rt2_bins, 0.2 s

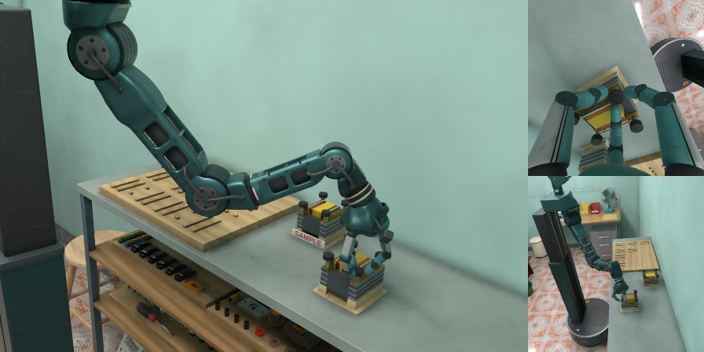R 453 -372 107, 0 0 -100, -59 81 0, 30, tips 0 -23 152, 20 12 152, -20 12 152. Base. Camera -315 -943 665, 61 71 -36, 77 -64 5

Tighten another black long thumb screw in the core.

0 128 128 128 128 128 128 220 128 132 128 125 126 128 131 127 128 128 128 128
